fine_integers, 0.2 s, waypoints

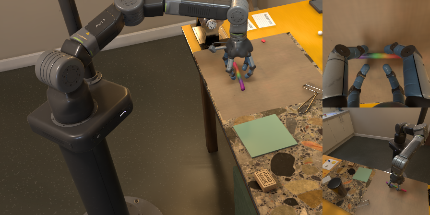R 386 500 791, 0 0 -100, 12 99 0, 52, tips 0 -34 147, 34 0 147, 0 34 147, -34 0 147. Camera 1001 -633 1720, -52 57 -64, 80 58 -14
38596,49961,79134,-1901,-31326,40,5177,0,-3399,14666,3378,0,14672,1,3377,14673,-3378,0,14672

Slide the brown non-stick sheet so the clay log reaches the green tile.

38612,50032,78976,-1909,-31326,71,4774,0,-3199,14566,3078,0,14572,1,3077,14573,-3079,0,14572
